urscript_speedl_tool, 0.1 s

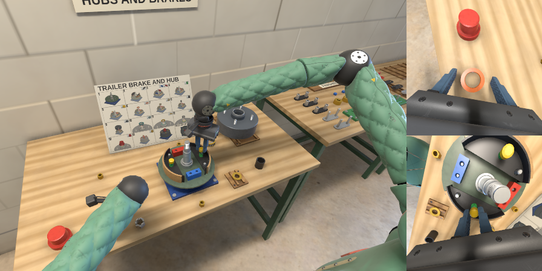R 31 627 646, 0 100 0, -92 0 40, 19. L -273 715 369, -53 85 0, 0 0 100, 78. Base. Camera 757, 4 66 75, 100 -6 0

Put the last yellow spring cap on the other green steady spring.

speedl(in_tool([-0.008, 0.003, 0.023, 0.00, 0.00, 0.00]), a=5) # right
rq_move(255) # right
speedl(in_tool([0.000, 0.000, 0.000, 0.00, 0.00, 0.00]), a=5) # left
rq_move(75) # left
set_base([0.000, 0.000, 0.00])
